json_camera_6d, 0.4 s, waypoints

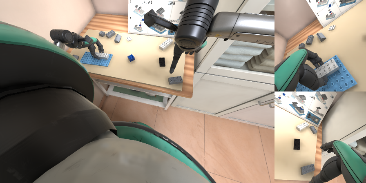R 162 -124 388, 8 44 90, 56 -76 32, 96, tips 15 -12 123, 21 106 124, 4 106 125, -13 107 122, -28 104 102. L -230 -229 608, 17 43 89, -25 89 -38, 31, tips 15 -21 124, 23 -68 126, 4 -67 125, -10 -43 56, -22 -41 51. Base. Camera 465, -8 -44 -90
{"right": {"position": [0.162, -0.124, 0.388], "rotation": [-0.824, -0.477, 0.304, 0.561, -0.762, 0.325], "gripper": 0.096, "thumb": [0.015, -0.012, 0.123], "index": [0.021, 0.106, 0.124], "middle": [0.004, 0.106, 0.125], "ring": [-0.013, 0.107, 0.122], "little": [-0.028, 0.104, 0.102]}, "left": {"position": [-0.230, -0.229, 0.608], "rotation": [0.955, 0.154, -0.254, -0.246, 0.890, -0.384], "gripper": 0.031, "thumb": [0.015, -0.021, 0.124], "index": [0.023, -0.068, 0.126], "middle": [0.004, -0.067, 0.125], "ring": [-0.010, -0.043, 0.056], "little": [-0.022, -0.041, 0.051]}, "base": [0.000, 0.000, 0.000]}

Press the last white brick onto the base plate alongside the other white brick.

{"right": {"position": [0.162, -0.124, 0.388], "rotation": [-0.824, -0.477, 0.304, 0.561, -0.762, 0.325], "gripper": 0.096, "thumb": [0.015, -0.012, 0.123], "index": [0.021, 0.106, 0.124], "middle": [0.004, 0.106, 0.125], "ring": [-0.013, 0.107, 0.122], "little": [-0.028, 0.104, 0.102]}, "left": {"position": [-0.198, -0.250, 0.579], "rotation": [0.942, 0.201, -0.268, -0.295, 0.878, -0.377], "gripper": 0.073, "thumb": [0.015, -0.001, 0.124], "index": [0.023, -0.092, 0.125], "middle": [0.006, -0.093, 0.125], "ring": [-0.010, -0.040, 0.062], "little": [-0.022, -0.040, 0.056]}, "base": [0.000, 0.000, 0.000]}
